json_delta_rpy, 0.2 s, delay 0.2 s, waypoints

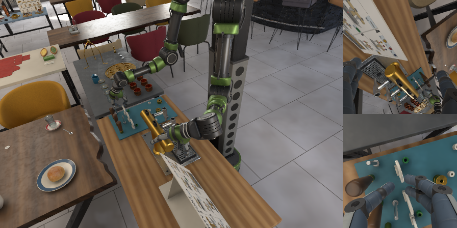R 567 -252 98, -15 -19 -97, -98 15 12, 16, tips 0 -18 145, 12 16 147, -12 16 147. L 493 438 313, 25 -37 -89, 77 -48 42, 126, tips 0 75 146, 12 -74 147, -12 -74 147. Base. Camera 685 988 1003, -27 -70 -66, -90 43 -8

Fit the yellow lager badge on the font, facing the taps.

{"right": {"position": {"x": 0.3, "y": 0.7, "z": 0.0}, "rotation": {"roll": -0.1, "pitch": -0.1, "yaw": -0.2}, "thumb": {"thumb_x": 0.0, "thumb_y": -0.1, "thumb_z": -0.3}, "index": {"index_x": 0.0, "index_y": 0.7, "index_z": -0.1}, "middle": {"middle_x": 0.0, "middle_y": 0.3, "middle_z": 0.1}}, "left": {"position": {"x": 0.5, "y": 1.1, "z": -0.8}, "rotation": {"roll": 0.2, "pitch": 0.1, "yaw": -0.6}, "thumb": {"thumb_x": 0.0, "thumb_y": 0.2, "thumb_z": -0.5}, "index": {"index_x": 0.0, "index_y": -0.1, "index_z": -0.1}, "middle": {"middle_x": 0.0, "middle_y": -0.7, "middle_z": 0.0}}, "base": {"forward": -15.4, "left": -11.7, "turn_left": 3.0}}
